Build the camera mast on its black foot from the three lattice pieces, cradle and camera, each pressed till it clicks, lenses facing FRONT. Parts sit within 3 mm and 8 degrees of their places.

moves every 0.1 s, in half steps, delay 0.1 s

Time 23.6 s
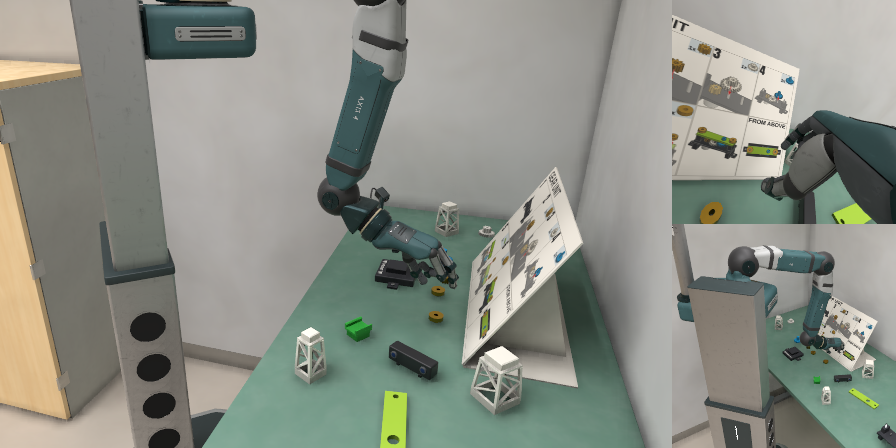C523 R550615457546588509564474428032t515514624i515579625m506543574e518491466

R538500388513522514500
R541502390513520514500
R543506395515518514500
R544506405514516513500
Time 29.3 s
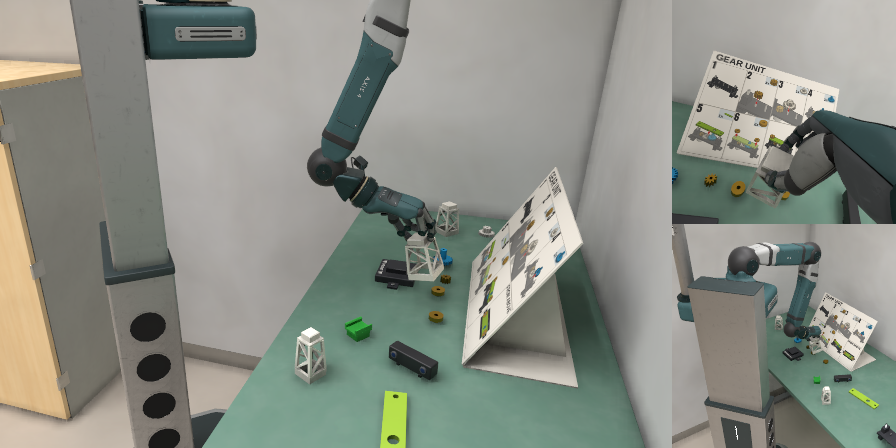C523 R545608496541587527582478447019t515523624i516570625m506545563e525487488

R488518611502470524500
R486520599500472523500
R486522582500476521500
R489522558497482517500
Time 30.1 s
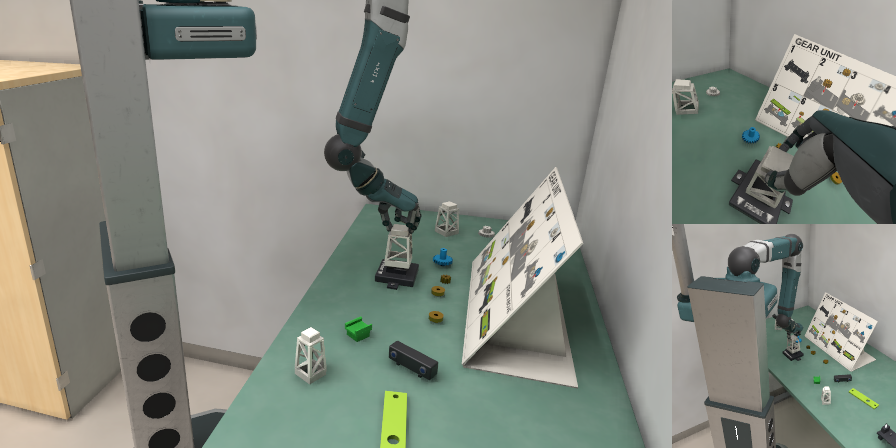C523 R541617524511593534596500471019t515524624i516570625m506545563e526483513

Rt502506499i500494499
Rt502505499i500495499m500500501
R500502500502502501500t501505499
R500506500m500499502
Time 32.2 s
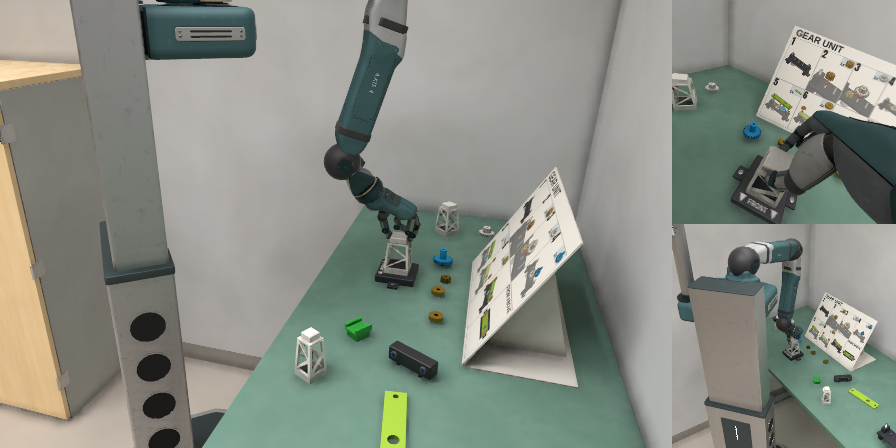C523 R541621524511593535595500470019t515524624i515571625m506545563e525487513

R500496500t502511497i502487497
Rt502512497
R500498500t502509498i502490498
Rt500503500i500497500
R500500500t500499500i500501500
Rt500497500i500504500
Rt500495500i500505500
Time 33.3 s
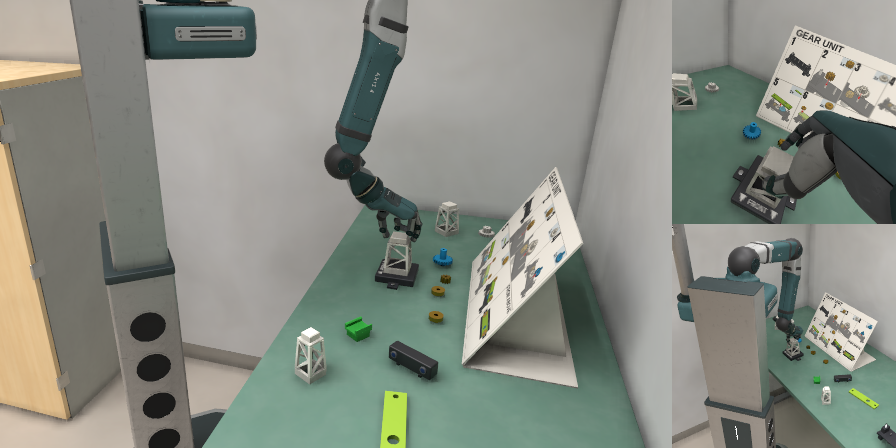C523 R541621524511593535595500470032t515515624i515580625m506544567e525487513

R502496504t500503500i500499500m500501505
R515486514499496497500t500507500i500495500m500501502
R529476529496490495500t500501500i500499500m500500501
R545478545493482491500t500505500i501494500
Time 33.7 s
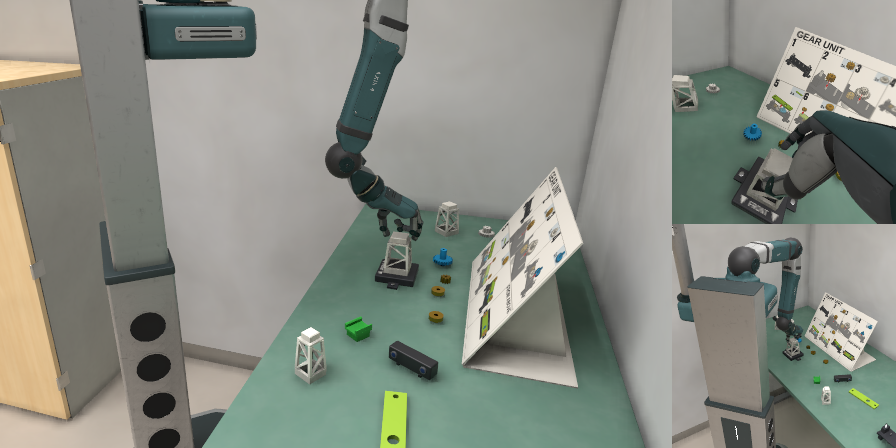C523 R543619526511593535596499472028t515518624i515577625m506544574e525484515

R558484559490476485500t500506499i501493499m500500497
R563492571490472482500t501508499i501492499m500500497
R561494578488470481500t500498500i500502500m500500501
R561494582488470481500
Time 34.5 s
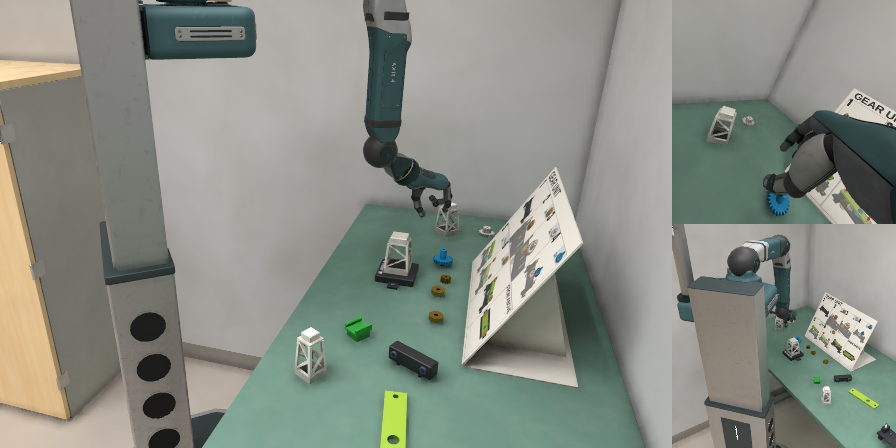C523 R566616553518595526597479510026t515519624i516575625m506543574e521485530

R550498597480472502500
R545500593479472508500
R540500590480474511500
R535502583480476511500
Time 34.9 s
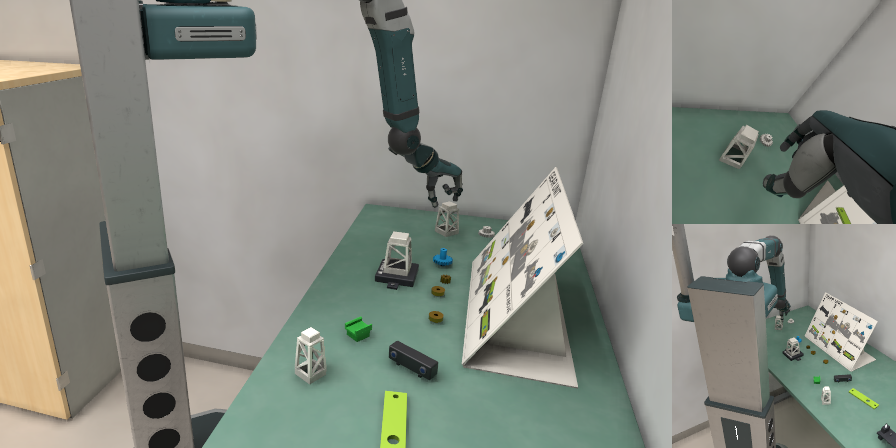C523 R577616572512598516593484532026t515518624i516576625m506543574e518487538

R529504573481478512500
R519510558484484511500
R512510542488488509500
R507506520
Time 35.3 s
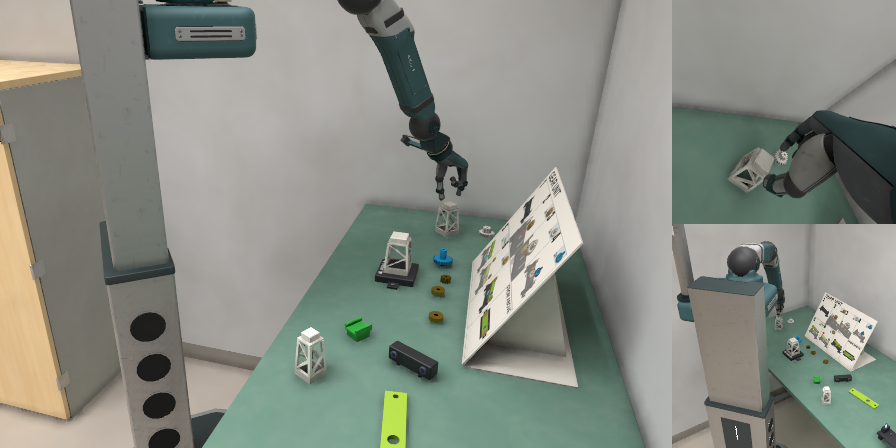C523 R583618586502600503588497548026t515518624i516576625m506543574e514494542

hold
hold
R497510501
R497522501
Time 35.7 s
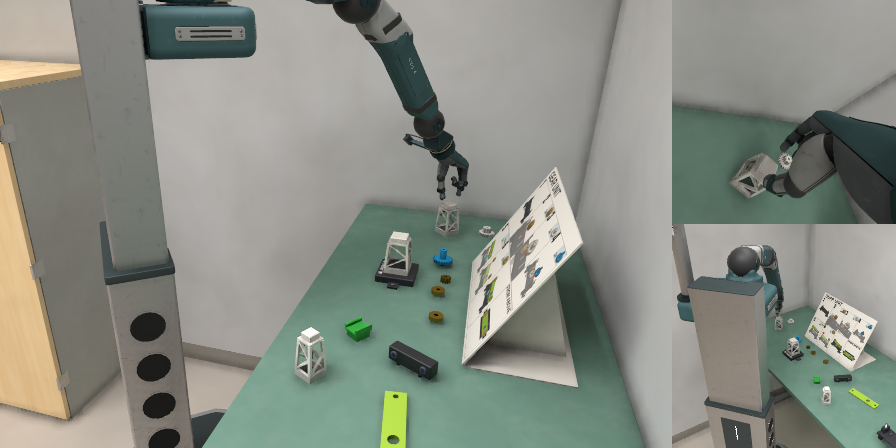C523 R583619589500600500587500550026t515518624i516576625m506543574e513497543

R500530500
R501528498
R501522498
R500514500
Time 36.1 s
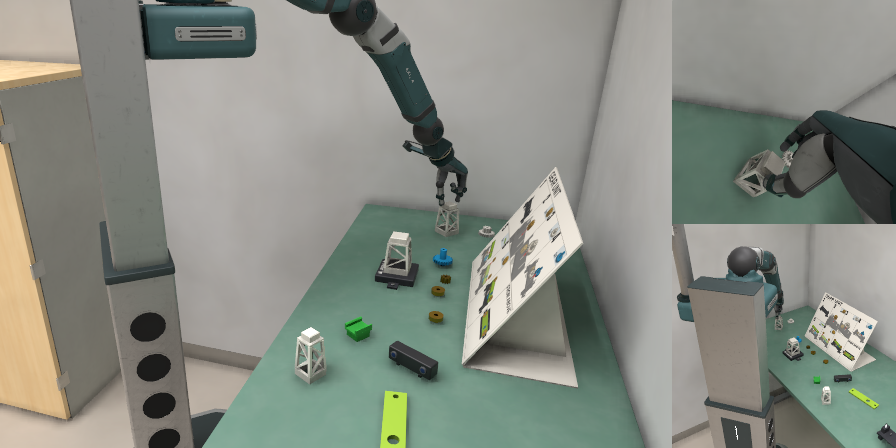C523 R583624589499600500587500550026t515518624i516576625m506543574e511504542

hold
R500502500
hold
Rt500512500i500489500
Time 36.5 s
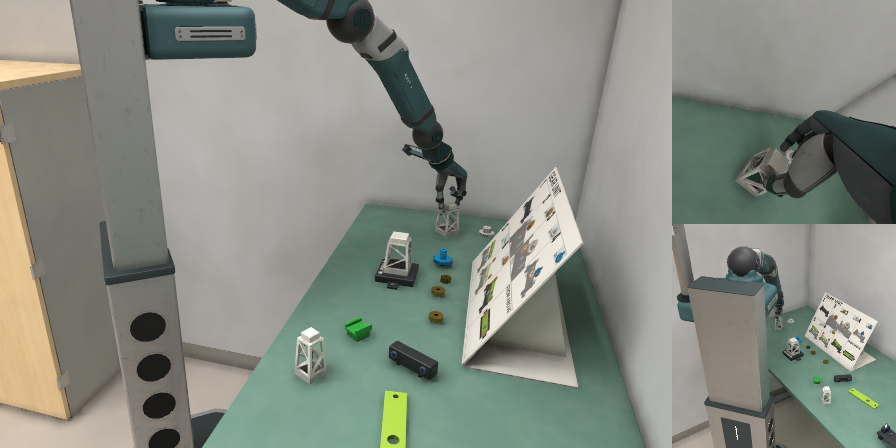C523 R583626589500600501587500550026t515518624i516576625m506543574e510507541

hold
Rt500505500i500494500
Rt500502499i500498499m500500499
Rm500500498
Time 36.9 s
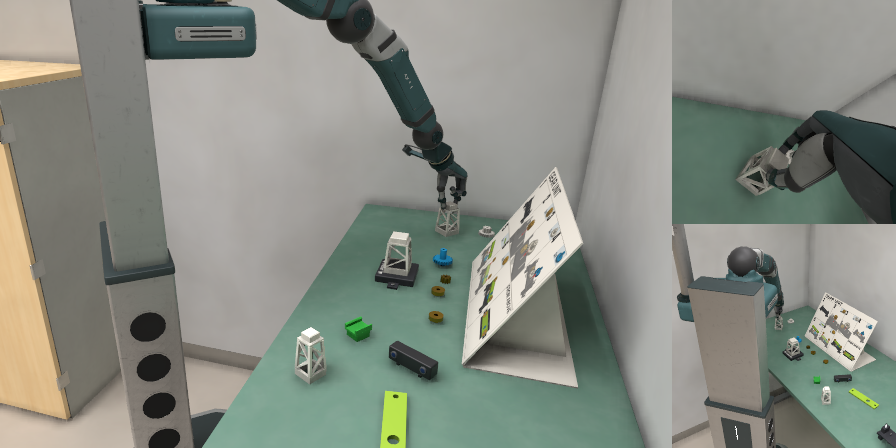C523 R583626589500600501587500550015t515526625i515568626m506543574e510507541

Rt500504499i500497499m500500497
Rt500503500
Rm500500498
hold
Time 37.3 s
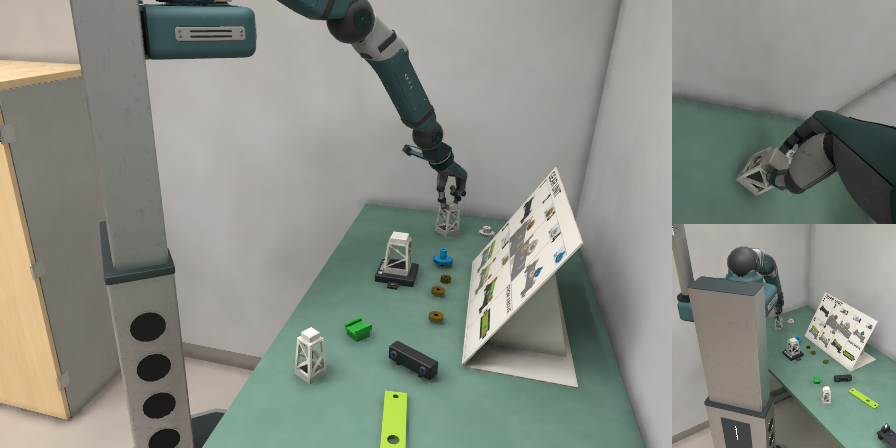C523 R583626589500600501587500550014t515526624i515568625m506543571e510507541

hold
R501502498509512505500
R501502498517526507500
R500502496520532509500
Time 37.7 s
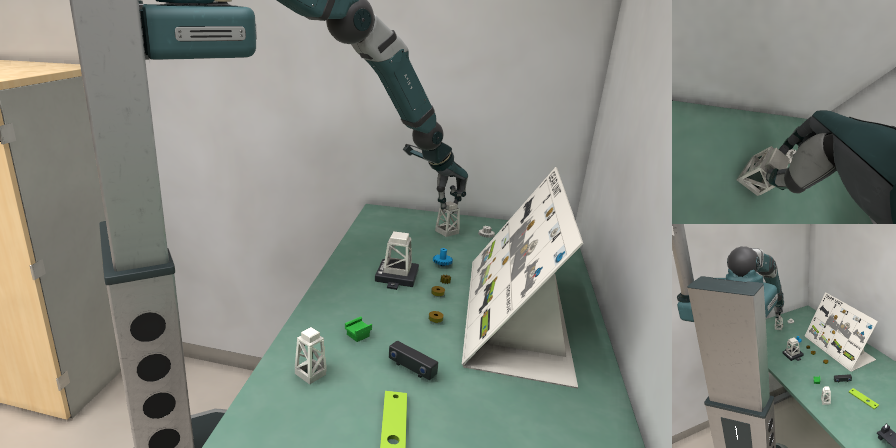C523 R583626589498600504589500545014t515527624i515568625m506544570e510507541

R501502494523532509500
R501502494524532507500
R499502495524530507500
R499502495525530505500
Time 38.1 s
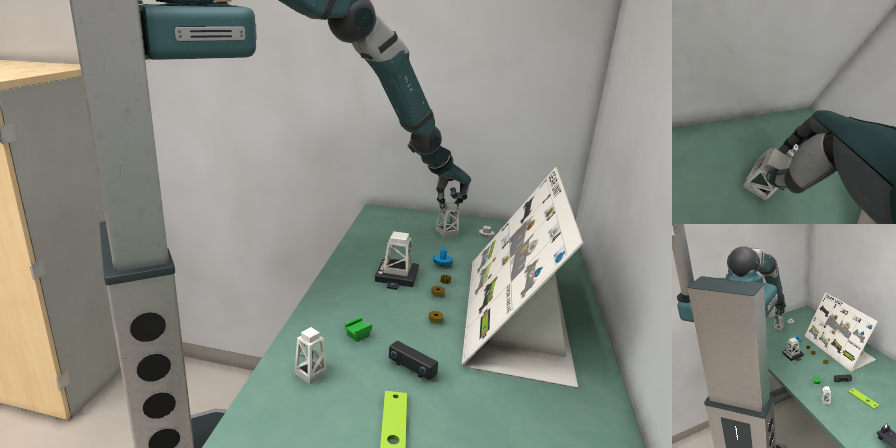C523 R583626589495598521597500523014t515527624i515568625m506544570e511507540

R500502493526530503500
R500502493526530503500
R499504495524526502500
R499502497516516500500
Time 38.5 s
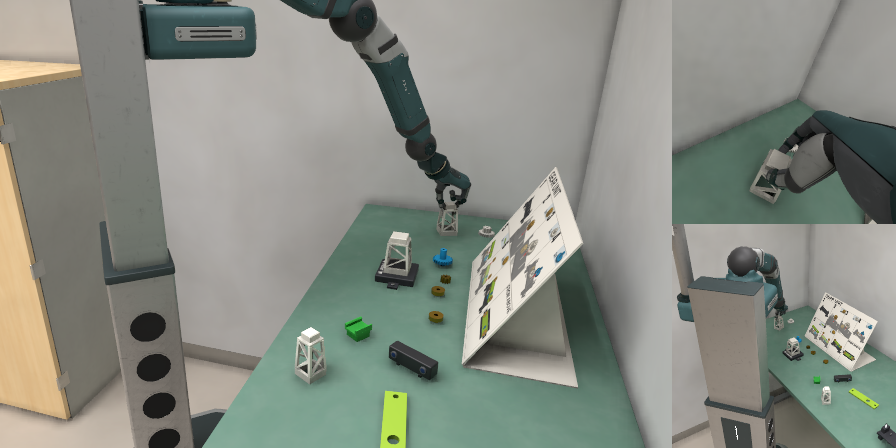C523 R583626588500591541600500500014t515527624i515568625m506544570e511506539

hold
hold
R500502500500500500500t501504499i500496500
R499498497t502509498i501492499m500500499
R493484489501500498500t502512497i501489498m500500497
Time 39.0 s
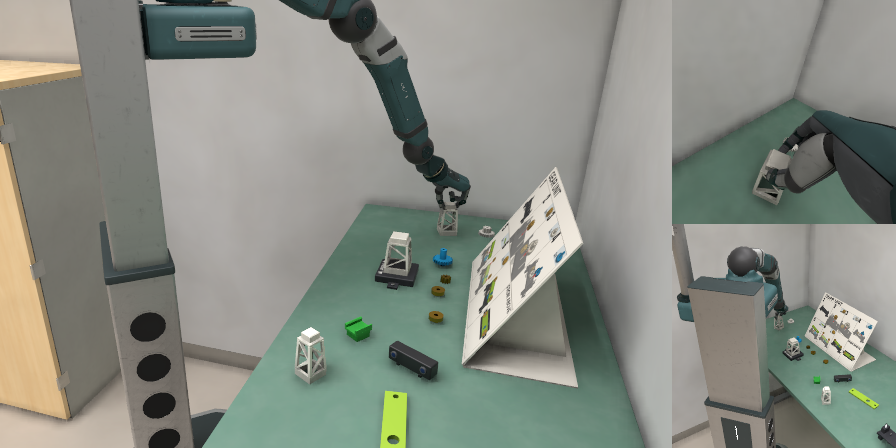C523 R583626588501590544600500498014t515527624i515568625m506543570e511507539

R484466477503502495500t501510498i501490498
R471450458504502489500m500500497
R460446442507504483500t501511497i502489497m500500497
R453446431508504479500t501512497i502488497m500500497
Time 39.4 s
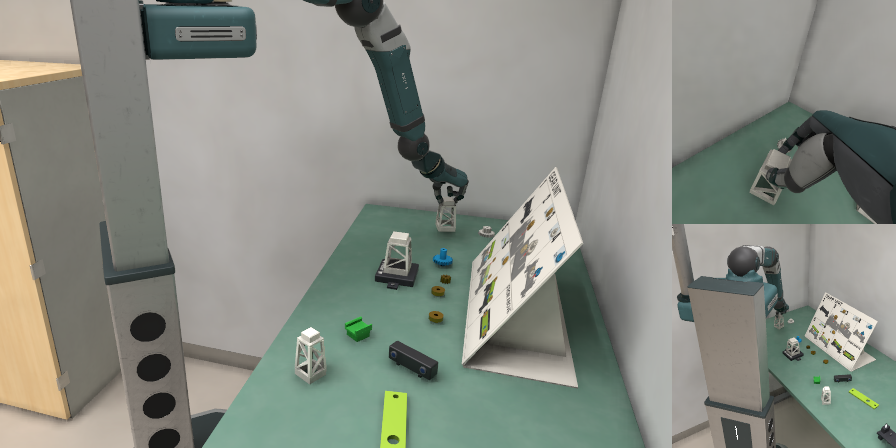C523 R580620583505589545600496496013t515528624i515567626m506544567e515496539

R448448426508506479500t501513497m500500497
R446450422506506478500m500501498
R447450420505508480500
R445452419504508486500
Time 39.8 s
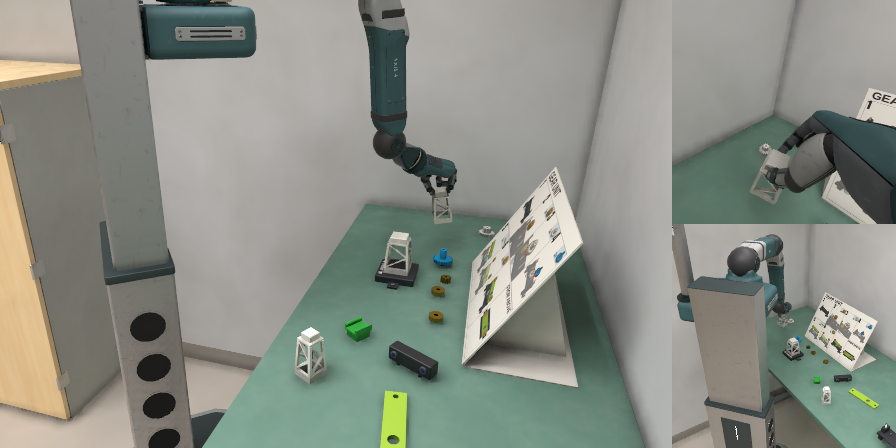C523 R570609568521585549598481492012t515528624i516567625m506544564e519484536

R445456419502510489500
R444458418499510495500
R444458418495510501500
R444460418492512509500
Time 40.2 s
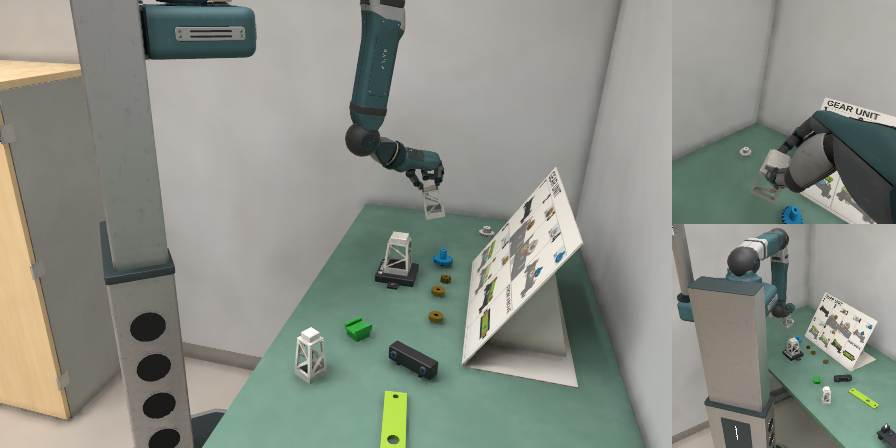C523 R559599552531582548595473485013t515528624i516567626m506544563e522477530

R444464418491512516500
R444470421491514520500
R448480423490514524500
R461502436491512527500
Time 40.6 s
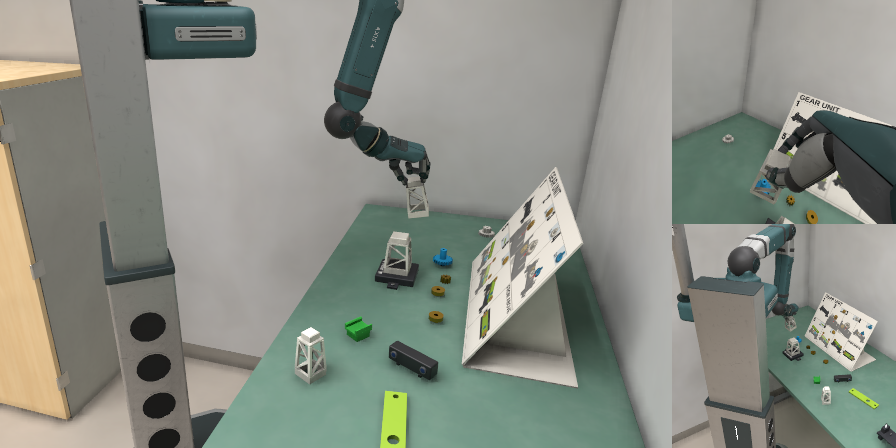C523 R547591535526587541596481478013t515528624i516567626m506544563e524466521

R476522449492510525500
R490534469494506522500
R500534484495502516500
R501522494497500510500
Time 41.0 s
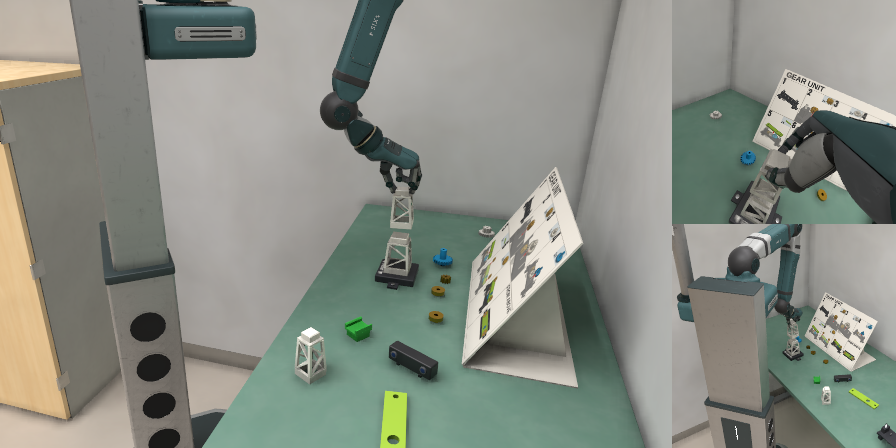C523 R541594524514593535596496472013t515528624i516567626m506544563e525462514

hold
hold
hold
R501504498504504498500
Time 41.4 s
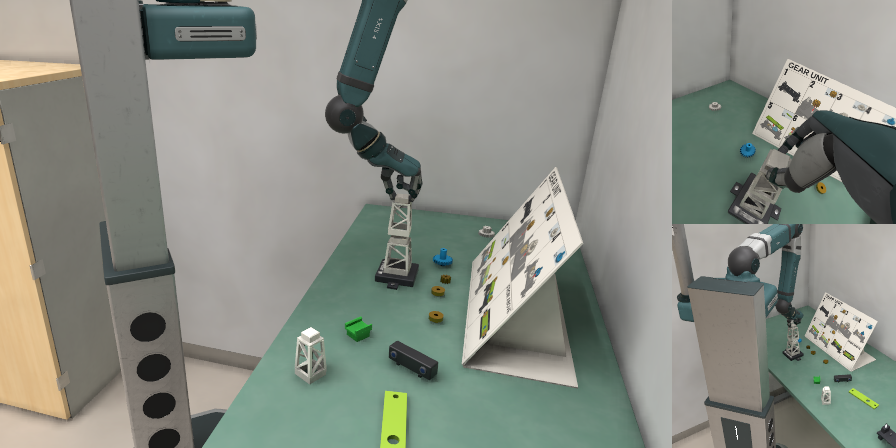C523 R541597524510594534596500472013t515528624i516567626m506544563e525463513

R499510497506508497500
R499512497506506497500
R501510498
R500510500
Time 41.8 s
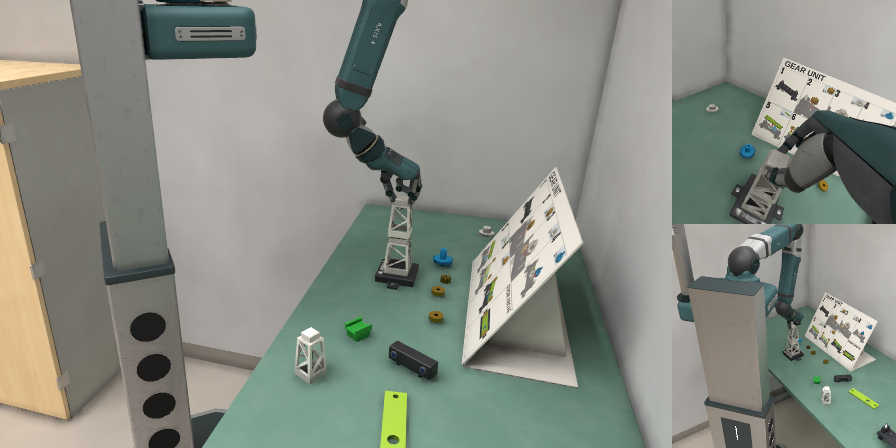C523 R541599523513592536595499468013t515528624i516567626m506544563e526466513

R500512500500500500500
R500512500
R501514498
R501514498
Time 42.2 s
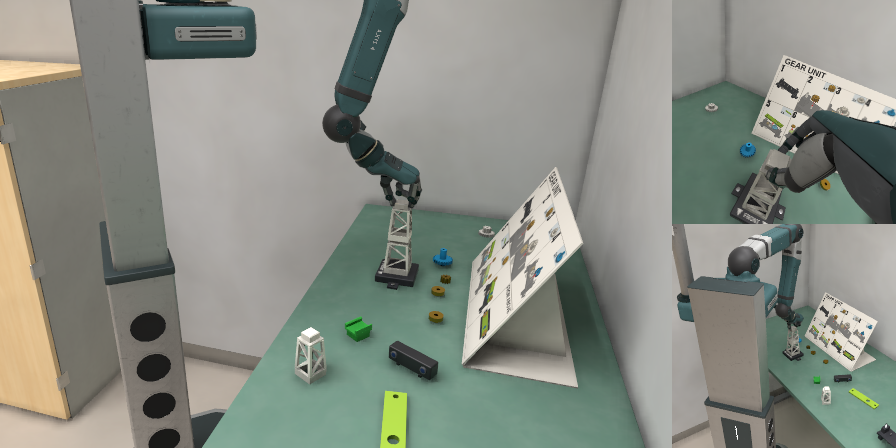C523 R541601523513592537595499468013t515528624i516567626m506544563e526468513

R500512500
hold
R501508498
hold
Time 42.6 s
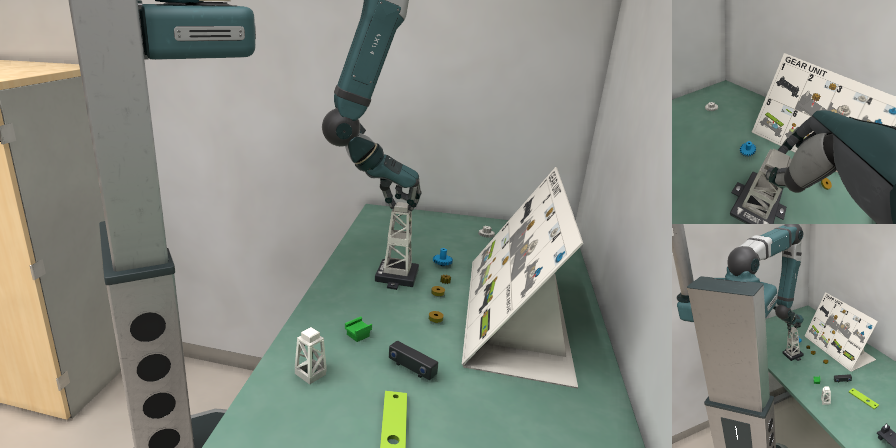C523 R541603523513592537595499468013t516528624i516566625m506544563e526470513

hold
R500502500
R500496500
hold
R501496498
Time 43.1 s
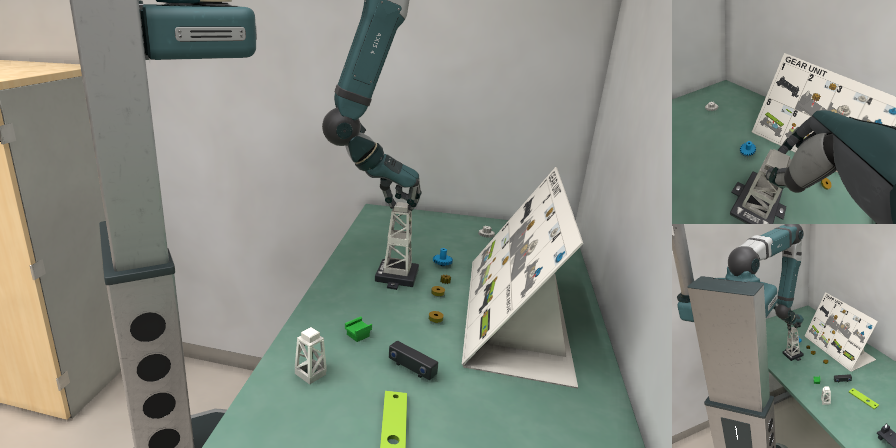C523 R541602523513592537595499468013t515528624i516566625m506544563e526469513

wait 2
R500500500t501510498i501491498
Rt500503499i500497499
R500500500t500499500i500501500
Rt500497500i500503500
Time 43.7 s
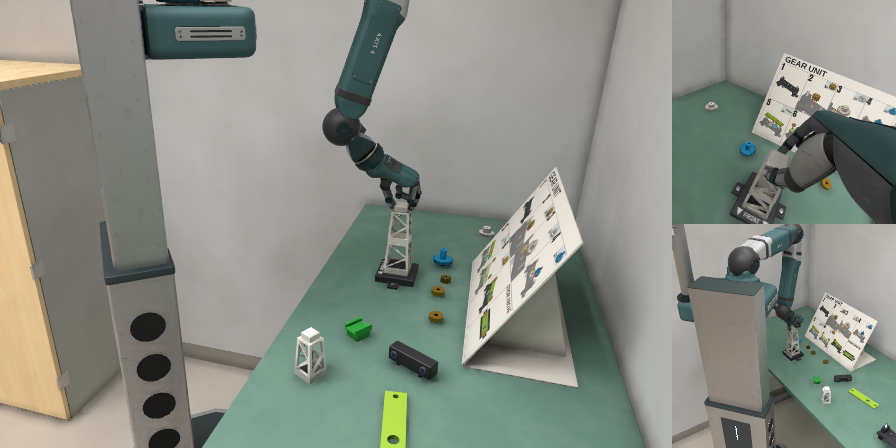C523 R541602523513592537595499468014t515527625i516567626m506544563e526469513

Rt500495500i500505500
Rt500491500i500510500m500499505
Ri500507500m500500506
Rt500496500m500500506
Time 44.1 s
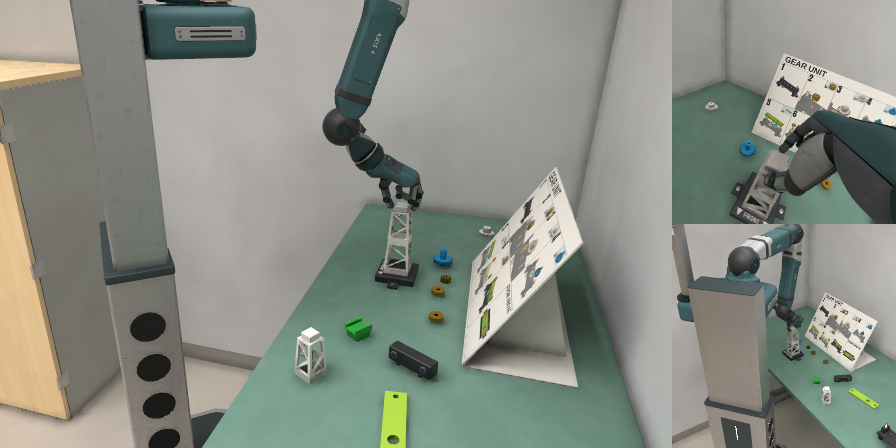C523 R541602523513592537595499468024t515520625i516574626m506544566e526469513

Rm500500506
R498498496t500504500i499499500m500499505
R492490479498504499500t500508499i500495499
R485484459496508495500t500501500i500499500m500500502
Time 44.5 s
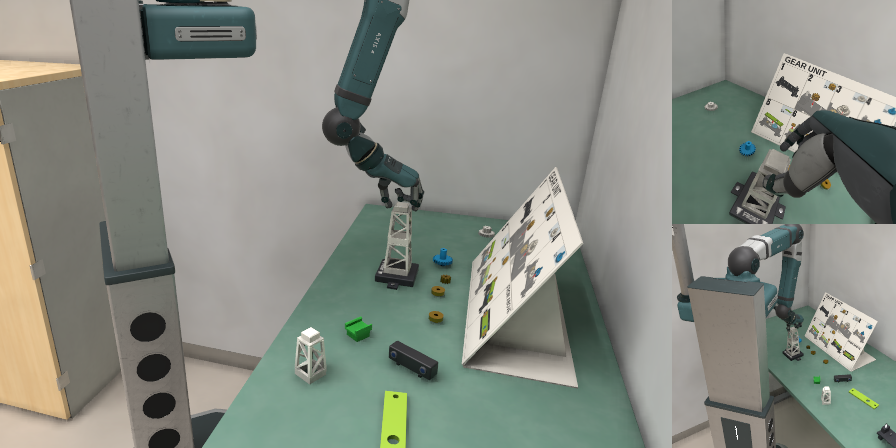C523 R540602523513592536595499468025t515519625i515576626m506543573e526469513

R477486436494510487500t500505499i500495499m500501500
R471494418488510481500t500499500i500500501m500500501
R465502405484512477500t500505499i500495499m500500499
R462506399482516475500t500498500i500500501m500500501
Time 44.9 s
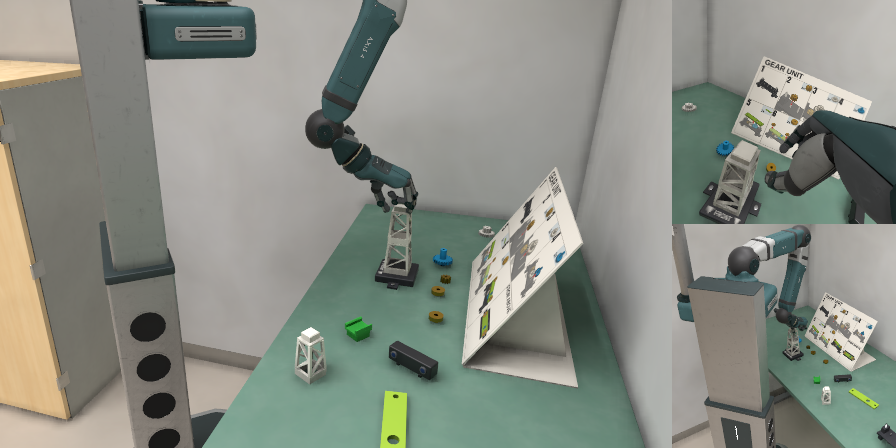C523 R536600509524593529592488462020t515523624i515572625m506543574e527472503

R456510398479518476500
R455512399477520480500
R454514401477522484500
R453516403476522490500i500500499
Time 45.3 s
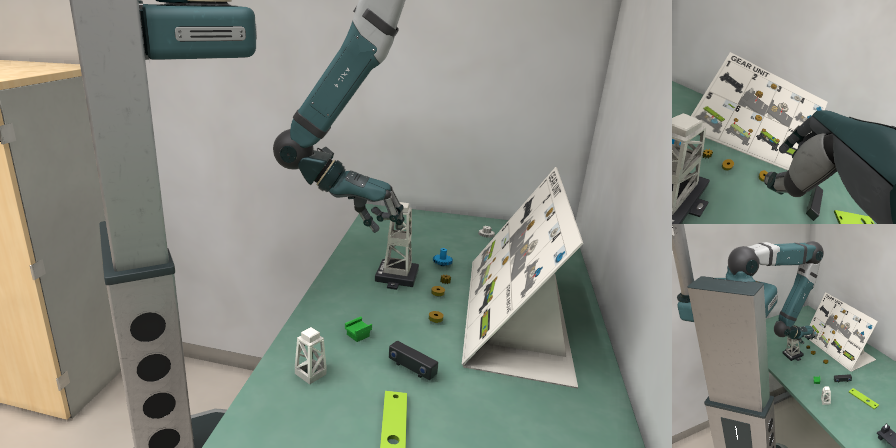C523 R526602486542590509582467453021t515522624i515572626m506544575e523488480

R450518403476522498500
R446518406479524504500
R445518408483524513500
R444520409486524520500
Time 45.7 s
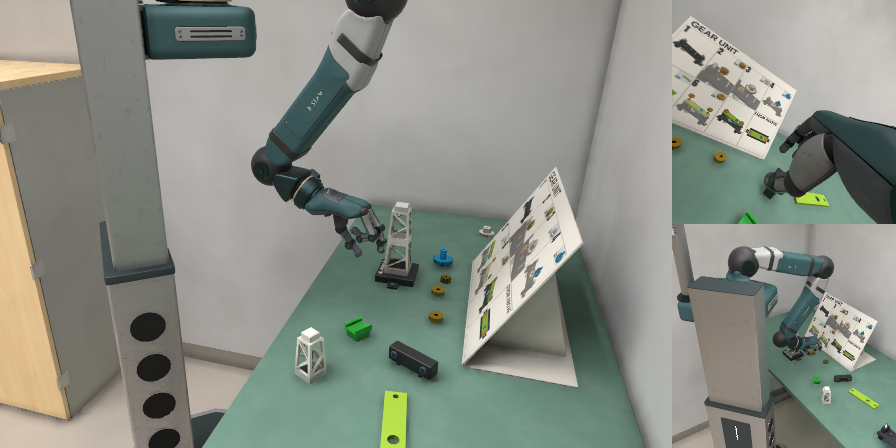C523 R517605468541591491575461447022t515521624i515572625m506544575e517495465

R445522412492522525500
R443524416498522531500
R444524421504520533500
R449524424509518533500
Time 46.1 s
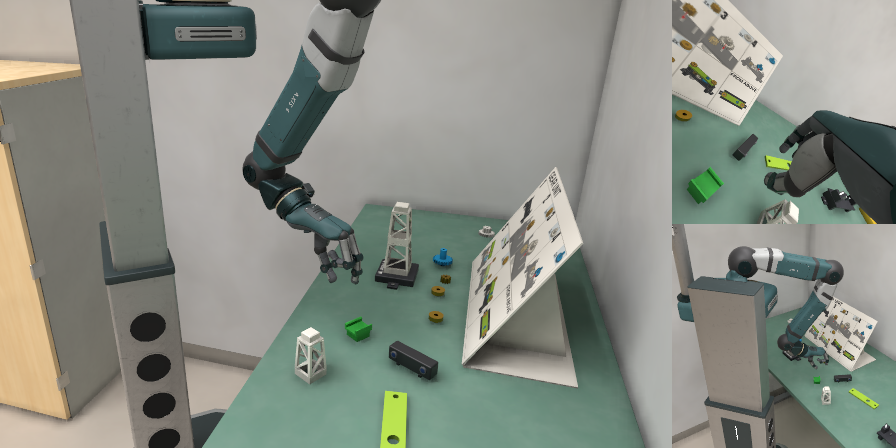C523 R505610451521596482572472437022t515521624i515572625m506544575e507492448

R454526429511514532500
R458526436512510530500
R469526450511506525500
R481524461510504518500
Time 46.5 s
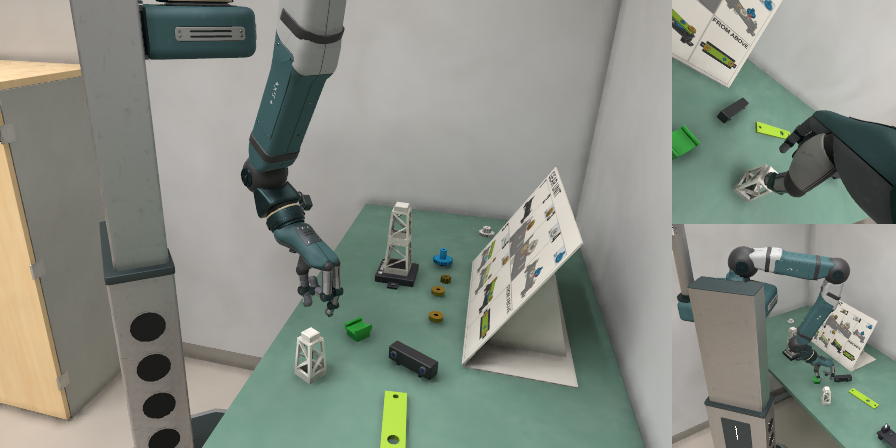C523 R495616438499599489570493429022t515521624i515572625m506544575e496484435

R490514478
R496504491502500504500
hold
hold
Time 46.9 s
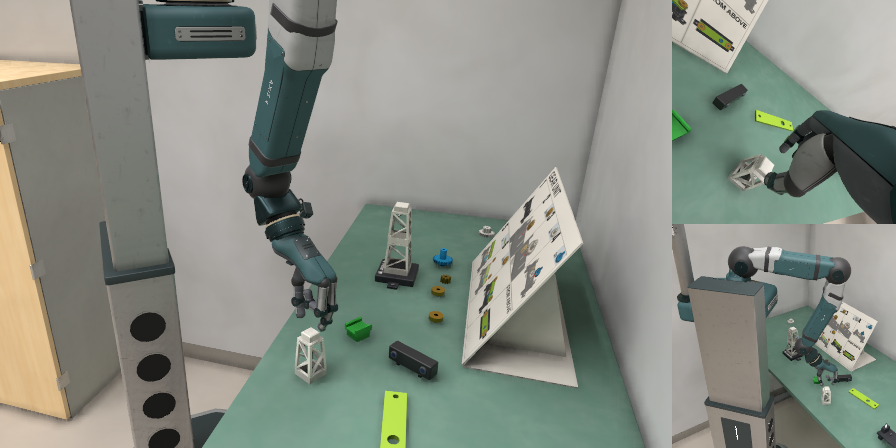C523 R493618434493599493570500428022t515521624i515572625m506544575e492482432

R497510501
R497522501500500500500
R499528502
R499526502
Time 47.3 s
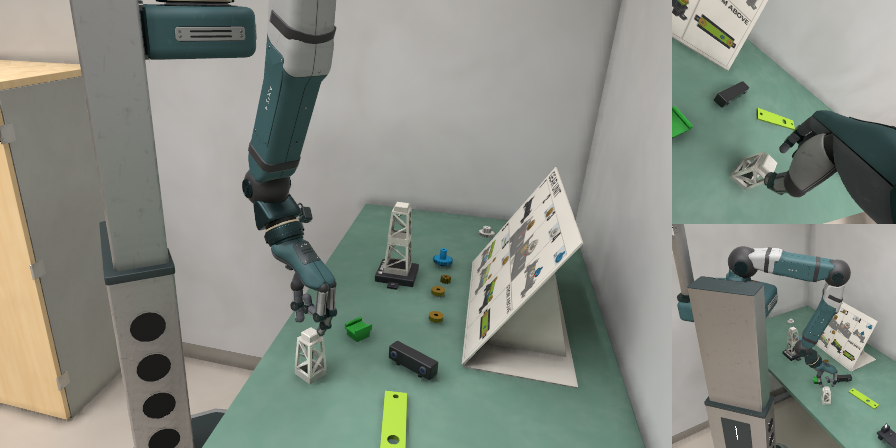C523 R493621434493599493569500428022t515521624i515572625m506544575e492485432

R500522500
R500516500
hold
hold
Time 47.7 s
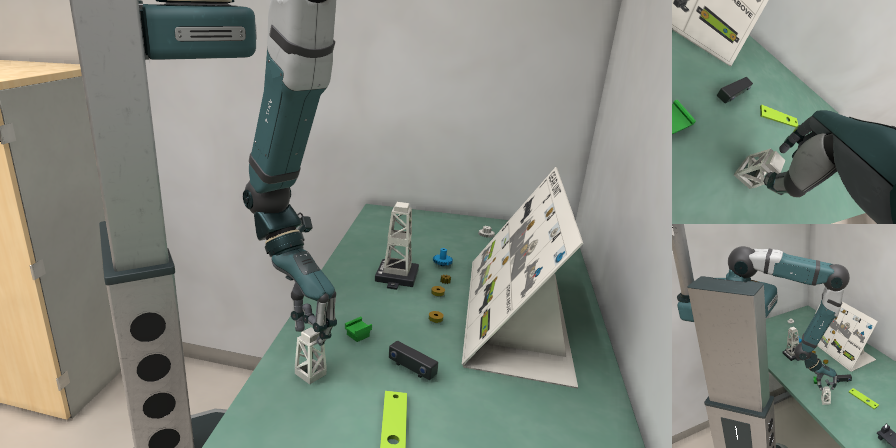C523 R493625434493599493569500428022t515521624i515572625m506544575e491489433

hold
Rt500511500i500490500
hold
Rt500511500i500489500
Rt500501500i500498500m500500499
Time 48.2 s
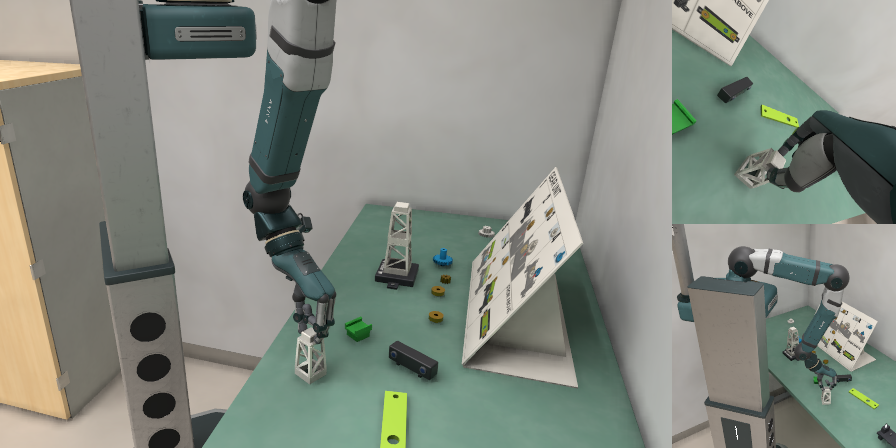C523 R493625434493599493570500428010t515530624i515564625m506544575e491489433

Rm500500497
hold
Rt500504499i500497499m500500497
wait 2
R498502499506512494500
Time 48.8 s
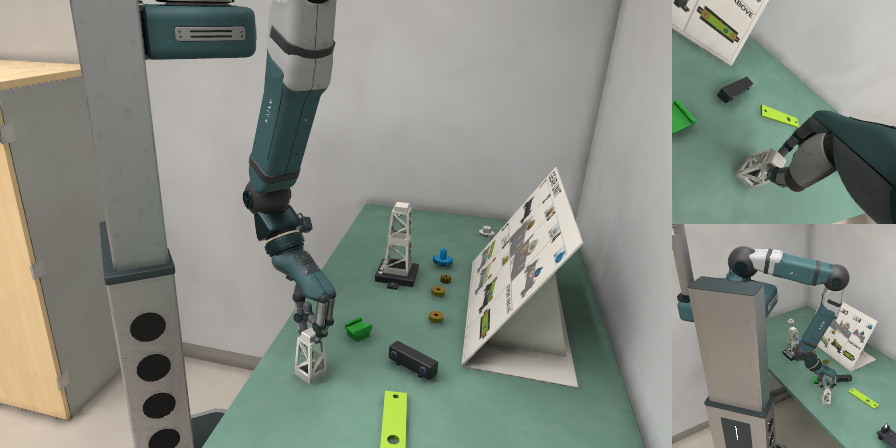C523 R493625434493599493570500428009t515530624i515564625m507544571e491489433

R498502496510524487500m500500499
R498502496512530484500
R497502498512530484500
R497502498512530484500
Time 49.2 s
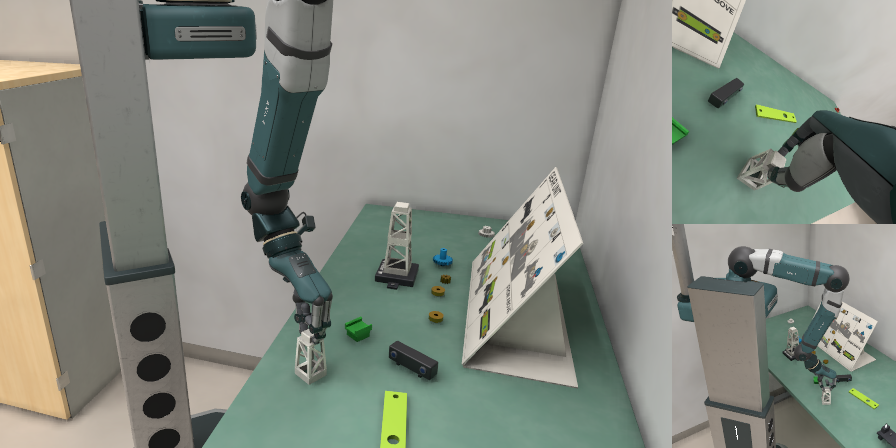C523 R493626434499600499559499419009t514530624i515563625m507544570e490490432

R497502498510530483500
R497502498508528482500
R494502499508528482500
R494502499508528482500t502503500
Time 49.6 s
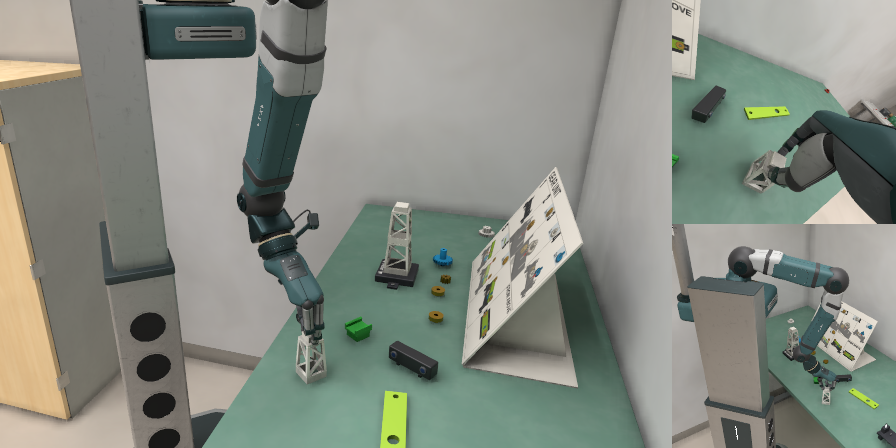C523 R493626434514599505539499408009t514530624i515563625m507544570e488492431

R496502500508530479500
R495502501506528478500
R495502501504528477500
R495504501504526477500
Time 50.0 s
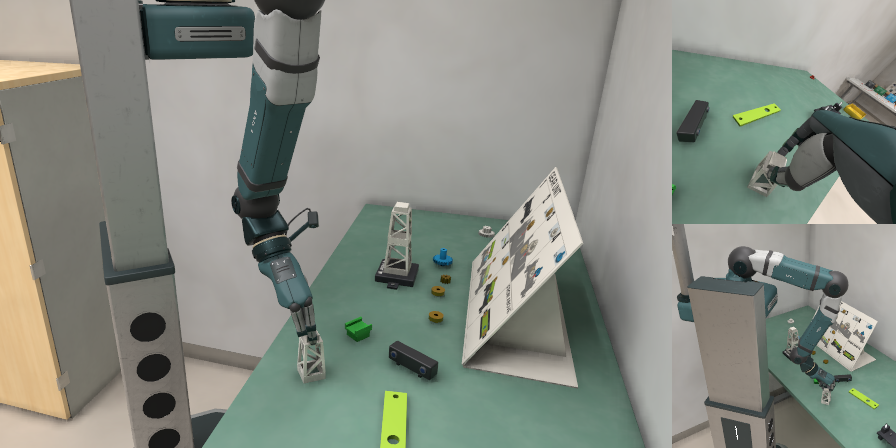C523 R493626434527596506521500402009t515530625i515563625m507544570e487494431

R496504500503524479500
R496502500501516487500
hold
hold
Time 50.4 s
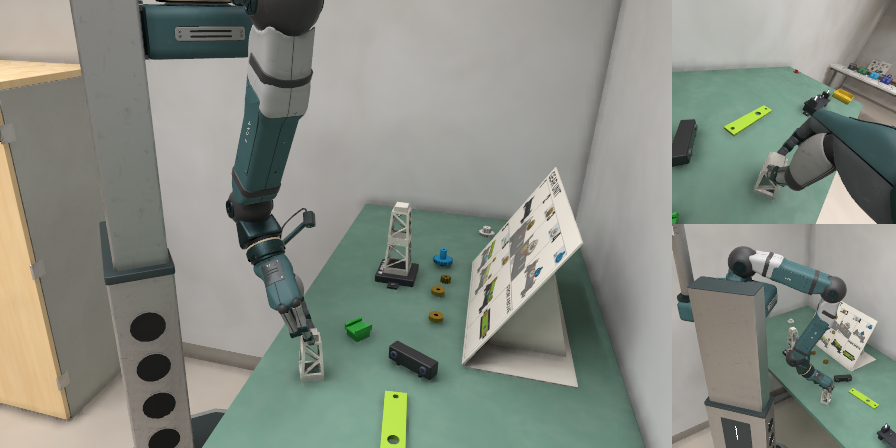C523 R492626434541591502505500400009t515530625i515563625m507544570e485498431

R500502500500500500500
Rt501505499i501496500
Rt501509497i501492498m500500499
R502498501t501514496i502488497m500500497
R502476504498498499500i502487496
R504450509495496497500m500500497
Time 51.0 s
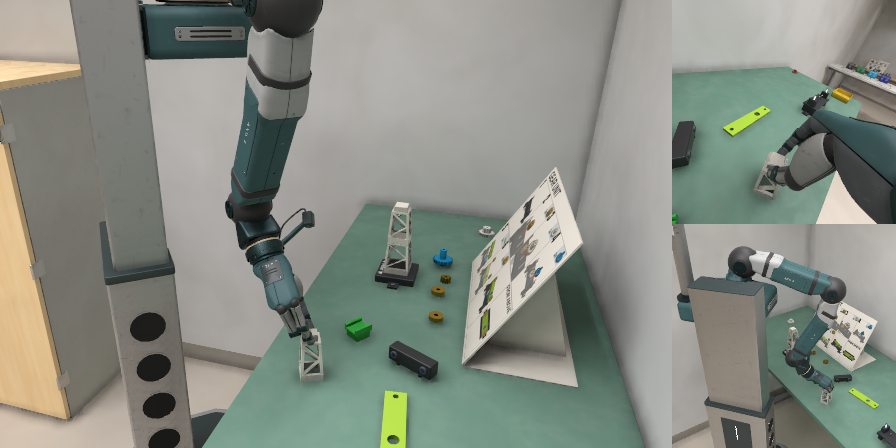C523 R492625434542591502505500400008t515531624i516563625m507544568e485498431

R512428523490492494500m500500497
R523418539484484491500m500500497
R536418553482478487500
R548420565482472487500m500501498
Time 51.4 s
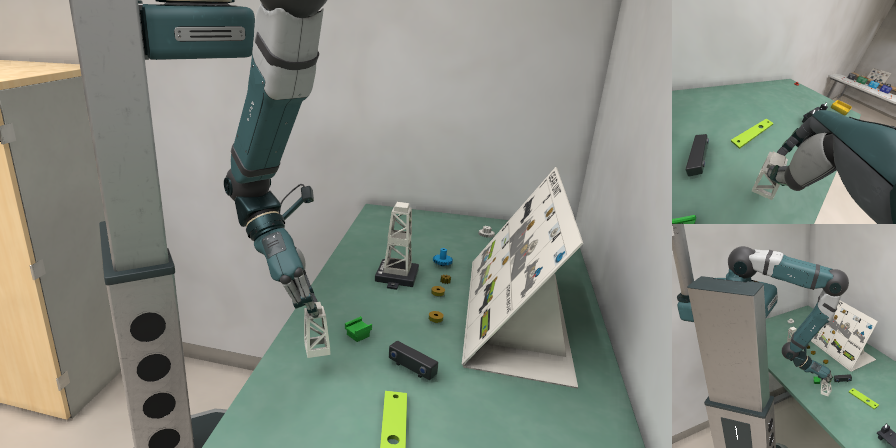C523 R495610440546589498513491401008t515531624i516563625m507544565e492490433

R555426572483466485500
R559434577485464486500
R561442582486462487500
R563444586490460489500
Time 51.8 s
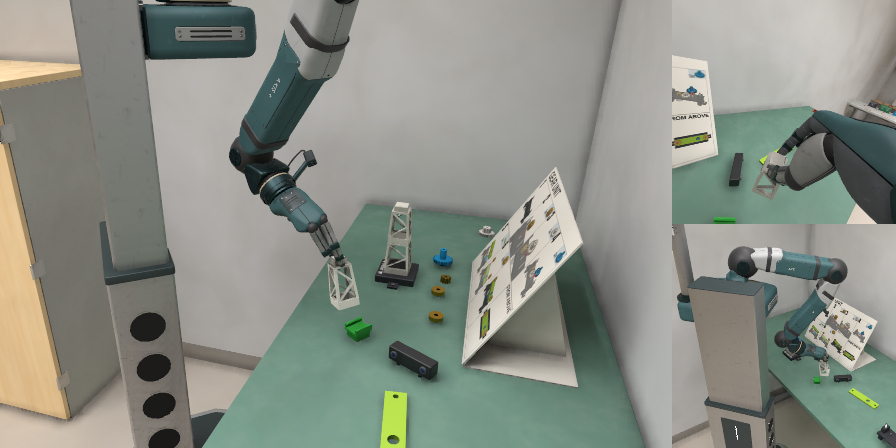C523 R505597452552585499530480407008t515531624i516563625m507545563e503487442

R561450589493460491500
R562454592495460493500
R558458594498460496500
R556462598499460502500
